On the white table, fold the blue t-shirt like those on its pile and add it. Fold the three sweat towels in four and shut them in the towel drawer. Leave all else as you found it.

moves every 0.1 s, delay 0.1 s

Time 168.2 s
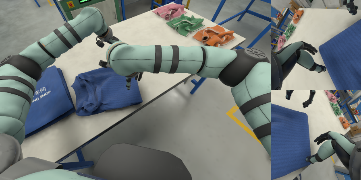C558 R489601323486597481552524582057t512505604i518574606m503575605e555553297 L468602367478597490412476458057t513495605i518426606m503426605e404564310 E511549

R510499494491510506500 L520498498496504511500
R511500495492510507500 L520498499497503510500
R511501495493511508500 L519499499497503509500
R511502495493511508500 L517500499497503510500
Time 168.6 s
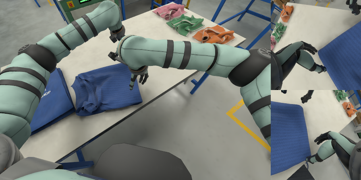C558 R493601321472592471561540568058t512505604i518574606m503575605e561553297 L476602366463592485415460466058t513496605i518426606m503425606e417559317 E511549

R512503495493511508500 L517501498497503510500
R512504496493510508500e518515494 L517503498497504510500
R511505496493510508500e516516494 L515504499497504510500
R511505497493510507500e515513494 L513504500497503509500
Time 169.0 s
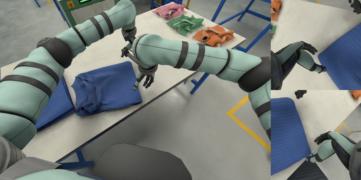C558 R497603319454583468565556551058t512505604i518574606m503575605e571558294 L483604366446582482422443474058t513496605i518426606m503425606e435556320 E511549

R509505497494508506500 L511503499498502507500
R507504498496506504500 L507502498499502505500
R504502498497504503500 L504501498499502504500
R502500498
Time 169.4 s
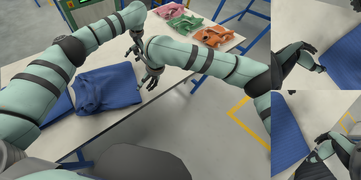C558 R500605318446577467566564540058t512505604i518574606m503575605e575561292 L486605366439577482426436478058t513496605i518426606m503425606e442555320 E511549

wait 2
R499499499
hold
L500499499
R499499499
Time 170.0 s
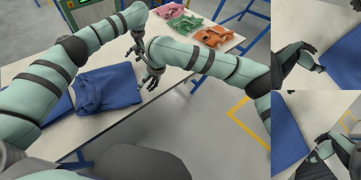C558 R500605318445576467565565539058t512505604i518574606m503575605e576562292 L486605367438577482427436478058t513496605i518426606m503425606e445555319 E511549

hold
hold
R499501499 L499500497
R498503498500501500500 L499503496
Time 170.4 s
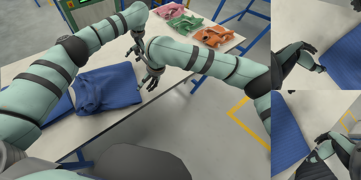C558 R500606318445576467565564539058t512505604i518574606m503575605e576562292 L486605367438577482427436478058t513496605i518426606m503425606e445555319 E511549

R497505497 L499505496500500501500
R496507496500501501500 L499506495500501501500
R496509496 L498508494500501501500
R495509496500501501500 L497510495499501501500
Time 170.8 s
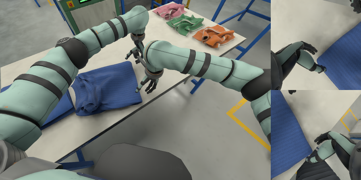C558 R498609317444576467565565538058t512505604i518574606m503575605e575564292 L486609365437576482427435479058t513496605i518426606m503425606e444557319 E511549

R494510496499501501500 L497510495499501501500
R495510496499501501500 L497509495500501501500
R495509497e496513497 L496508496500501501500
R495508497 L496507497
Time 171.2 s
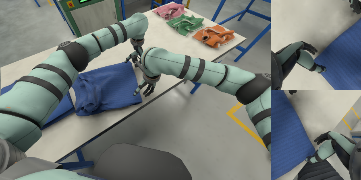C558 R496614316442575467565567536058t512505604i518574606m503575605e573569291 L484614364436574483428433481058t513496605i518426606m503425606e443560319 E511549

R496505498 L496505498
R498503499 L496503498
R499501499 L498501498
hold
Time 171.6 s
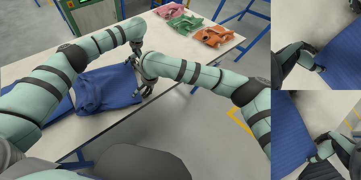C558 R494617316442575467565566537058t512505604i518574606m503575605e572571290 L483616363435574483428433481058t513496605i518426606m503425606e442562319 E511549

R500499499
hold
L499498498
R497499498 L496499498
R493499497 L493499497
R492498497 L492498496
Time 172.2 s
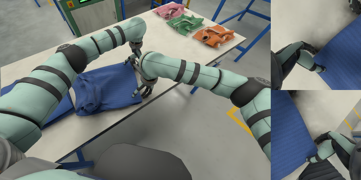C558 R494617315442575467565567537058t512505604i518574606m503575605e571571290 L482617363435574483428433481058t513496605i518426606m503425606e441562319 E511549

R492498497 L492498497
R492499497 L492499497
R493499497 L493499497
R496499498 L495498497
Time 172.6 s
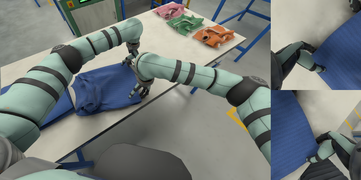C558 R490617315442575467565566537058t512505604i518574606m503575605e568571291 L479617363436574483428433481058t513496605i518426606m503425606e436562319 E511549

hold
R500498499
hold
hold
L500498499
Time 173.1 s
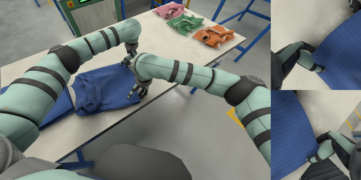C558 R489617314442575467565566537058t512505604i518574606m503575605e567571292 L478617362436574483428433481058t513496605i518426606m503425606e435562318 E511549

hold
R501498499
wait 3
R501500499t500505500i500497500m500495500 L501499499t500498500i500503500m500505500
R501500500 L501500499
R502500500t500505500i500496500m500495500 L501501499i500504500m500505500
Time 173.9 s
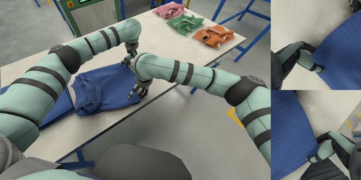C558 R489617314442575467565566537054t513506604i518573606m503573605e568571291 L478617362436574483428433481056t513495605i518427606m503427606e435562318 E511549

R502501500t500505500i500496500m500495500 L501501499t500498500i500504500m500505500
Rt500505500i500496500m500495500 L501500499i500504500m500505500
R501500500i500496500m500495500 L501500499i500504500m500506500
R501501500t500504500i500495500m500495500 L501500499t500498500i500505500m500506500
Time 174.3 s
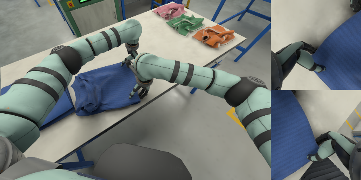C558 R490618315442575467565567537043t513512604i518569606m503567605e568571291 L478618363435574483428433481048t513493605i518432606m503433606e436563318 E511549

R501501500t500504500i500495500m500495500 L501500498i500505500m500506500
R501501499t500504500i500495500m500495500 L501500498t500498500i500505500m500506500
R502500499t500504500i500494500m500495500 L501500499t500497500i500506500m500506500
R502500500t500504500i500494500m500495500 L502500499i500506500m500506500
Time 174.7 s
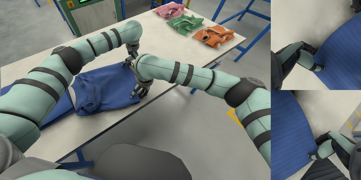C558 R490619315442575467565566537033t513516604i518563606m503561605e568572291 L479619363435574483428433481040t513491605i517437606m503440606e437563318 E511549

R501501500t500504500i500494500m500495500 L502500499t500496500i500506500m500506500
R501501500t500504500i500494500m500495500 L501500499t500495499i500506499m500506499
R501500500t500504500i500493500m500495500 L501500499t500495499i500507499m500506499
R501500500t500505500i500493500m500495500 L501501499t500494500i500506500m500506500
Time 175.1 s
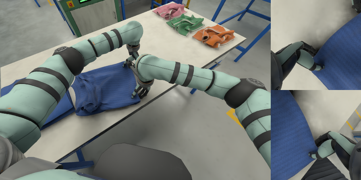C558 R491620316442575467565566537023t513520605i518556606m503555605e568572291 L480620363435574483428433481028t513487605i517445605m503447605e438564318 E511549

R501501499t500505500i500493500m500494500 L501501499t500494500m500505500
R501501499t500505500i500493500m500494500 L501500499i500504500m500505500
R502500500t500506500i500493500m500494500 L501500499t500494500i500506500m500506500
R502501500t500507499i500492499m500494499 L501500499t500494500m500506500
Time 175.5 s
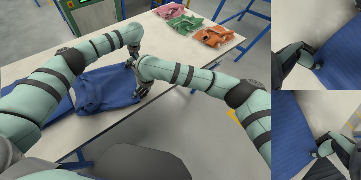C558 R491621316442575467565566537013t513523605i518548607m503549606e569573290 L480621363435574483428433481016t513481605i517451605m503454606e439564318 E511549

R501501500t500508499i500491498m500493499 L501500498t500493500i500505500m500506500
Rt500508499i500492497m500494499 L501500498t500493499i500506499m500506499
R499499499t500503499m500494499 L501500499t500492499i500506499m500505499
Ri499498499m500494499 Lt500492499i500506498
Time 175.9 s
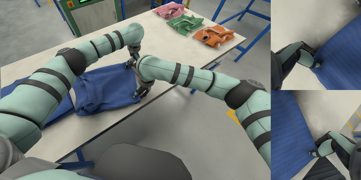C558 R492621316442575467565567537007t513524606i519543606m503544606e569573290 L480622363435574483428433481008t513478605i518456606m503459606e439565318 E511549

Rt500510497i499496498m500497498 Lt500496499
Rt501519495i498491497m501496497 L499498498t500491498m500503498
Rt502527491i498485494m501494496 Lt501483495i499508497m501506497
Rt502527490i498484493 Lt502475492i498513495m501508496
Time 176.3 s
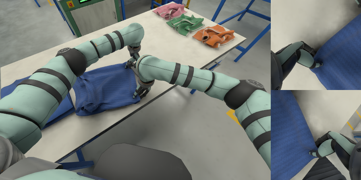C558 R491621316442575467565567537005t513525605i518543606m503543606e569573290 L480622363435574483428433481007t513478605i518458605m503460606e440565318 E511549

Rm500492496 Lt502474490i498515493m501509495
Ri499485493 Lt502474491
Lt502472490m501510495
hold
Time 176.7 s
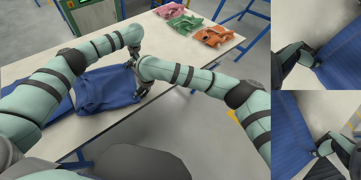C558 R491621317442575467565566537005t512526605i517542605m502543606e569573290 L480622363435574483428433481004t513477605i519460605m505460606e439565318 E511549

Rt503527490m502491496 Li498514493
hold
Ri499484493
Rm502491495
Li499515493
Rt503528489
R499498499
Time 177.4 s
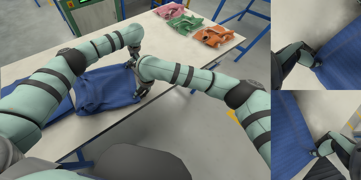C558 R492621317442575467565567537005t512525605i517542605m503543606e569573290 L480622363435574483428433481004t512476605i517459605m502460606e439565318 E511549

R498494498501499500500 L498494498501500499500
R497489498501499499500e496496502 L496488498501500498500
R494482498502499497500 L494482498501500497500
R492478497502499496500 L493477497501500496500
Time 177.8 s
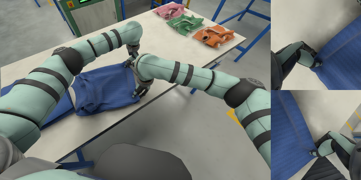C558 R490618316443576467566565538004t512525605i517542605m503543606e568572291 L479619363437576484427435480004t512477605i518460605m502460606e437564318 E511549

R492476497502498496500e492465512 L491475497501500496500
R493476497502498496500e492455512 L492476498500500496500
R495480498502499497500e492464508 L494481498500500497500
R497486499e493477505 L496486498501500498500
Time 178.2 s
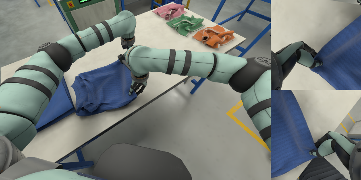C558 R487609316449580469569560542004t512525605i517542605m503543606e564558296 L476609362442580485423440480004t512477605i518460605m502460606e429560319 E511549

R499492499500500499500 L498492498
L500496499
hold
hold
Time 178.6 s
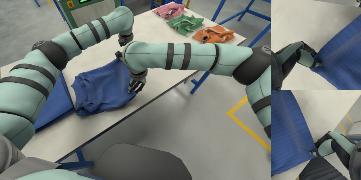C558 R487607316450581469569559542004t512525605i517542605m503543606e563551297 L475607362443581485422441479004t512476605i518460605m502460606e426558319 E511549

hold
hold
R498495499501499499500 L498495499500499499500
R496491500502498499500 L495491500500499498500
R495486501502497498500i499484492 L492486501501499497500
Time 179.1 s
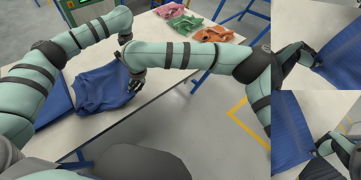C558 R486605316451582470569558543004t512525605i517542605m503543606e562550297 L475606362444581485421442479004t512476605i518460605m502460606e426558319 E511549

R493483501502497497500 L490483501501499496500
R492480501503497496500e487477501 L488480501501499495500
R492478501504496496500e483470501 L487478502502498495500
R493478501504496495500e484469499 L488477502502498495500
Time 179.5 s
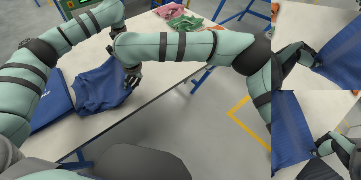C558 R483598317457585471570552549004t513526605i519543606m503543606e557543298 L470599364450585486418448476004t512476605i518460605m502460606e420556318 E511549

R494477502503496495500e484470497 L489477501501499495500
R495476502503496496500e485472496 L490477501501499495500
R495477502503496496500i497483492e485474495 L491477502502498495500
R496477502504496496500e486478495 L492476502502498495500
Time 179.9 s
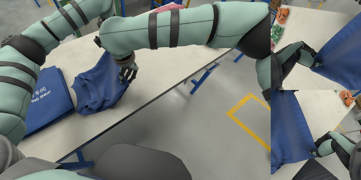C558 R480589318465589472570545556004t513526605i519543606m503543606e551528297 L466589365457589487415455473004t512476605i518459605m502460606e413552316 E511549

R497476502504496496500 L492475501502498495500
R499476502504496496500 L492476501502497495500
R499475503504497496500 L492475501502497495500
R498475503504497496500 L492474501502497495500
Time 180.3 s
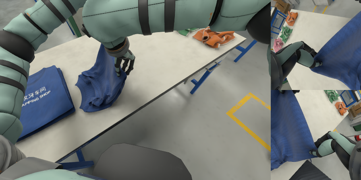C558 R479579320472593476569537562004t513527605i518543606m503543606e546519294 L462579366465593488413463469004t512476605i518459605m502460607e408548315 E511549

R498475502504496496500 L493474501502497495500
R499475502504496496500 L493475501502497495500
R500475502505496496500 L493475501502496495500
R500475502505496496500 L495474501502497494500
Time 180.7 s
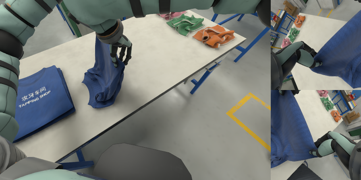C558 R478568322480596480568529568004t514527605i518543606m503543606e542512291 L458568367473596490411471463004t512476605i518459605m502460607e404543313 E511549

R501475502504496496500 L496475500502497494500
R501475501504496496500 L497476499502497495500
R502475501505496496500e496493496 L498475499503497495500
R503476500505496496500 L499475499503496495500
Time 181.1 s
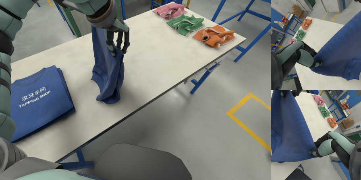C558 R478558324487598485565520574004t514527605i518544606m503543606e540505287 L457558368482598492411480458004t512476605i518459605m502460607e402539312 E511549

R505476500505496496500 L500476499503494495500
R507475502505495497500 L501475498503493495500
R508475502505495497500 L501474498503494496500
R510475503505495497500 L502474498503494496500
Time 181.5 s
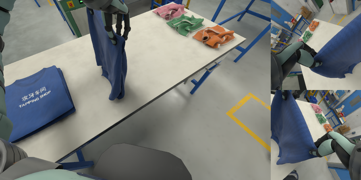C558 R481548325493599492560511579004t514527605i518544606m503543606e540501285 L457548368491599495414489450004t512476605i518459605m502460607e400536310 E511549

R512475504505495497500 L502475498504493495500
R513476505505496496500 L502476498504493495500
R513477505505495496500 L502477498503494495500
R514479505505495497500 L502479498503494495500
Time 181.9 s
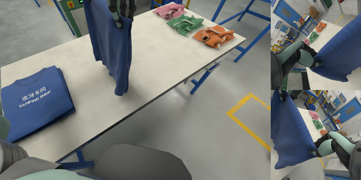C558 R486537328499600499554501584004t514527605i518544606m503543606e543496282 L458538368498600499419498441004t511476605i518459605m502460607e399532309 E511549

R515482505505495497500e511502503 L503482498503493496500
R516485505504495497500e513504504 L504485498503493496500
R515489505504495498500 L504488498504493496500
R515491505504494498500 L504489497503492497500
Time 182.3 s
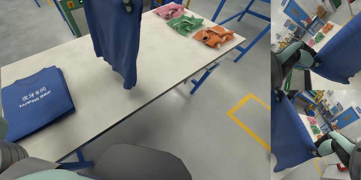C558 R492530331503600506547494588004t514527605i518544606m503543606e549496282 L459531368505600504426506433004t511476605i518459605m502460607e398529308 E511549

R516491505503494499500 L505490497503492498500
R517491505503493499500 L507491496503491499500
R518491505503493499500 L509492495502491499500
R520492505503494499500 L510492494503491498500
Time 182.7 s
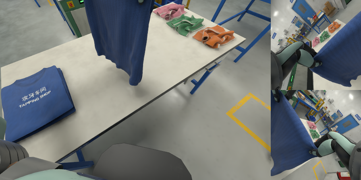C558 R499527335504599511538488592004t515527605i518544606m503543606e558497283 L461528367506599509436511424004t511476605i518459605m502460607e397527307 E511549

R520492505503493499500 L511492494503491498500
R520493505503493500500 L512492493502492499500
R521493505503494500500 L513492492502492499500
R522493505503494499500 L514494492503491498500
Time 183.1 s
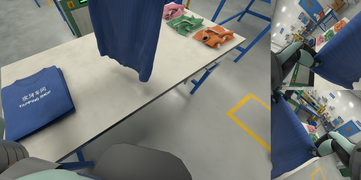C558 R507524338503599516528484595004t515527605i518544606m503543606e567501284 L466525365507599514447516417004t511476605i518459605m502460607e397525306 E511549

R522494504503493499500 L515494492503491498500
R523495505503493499500e522518502 L516494491503491499500
R524496505502493499500e522519501 L517494490503491499500
R525496505502493499500e521518500 L518496490502491498500
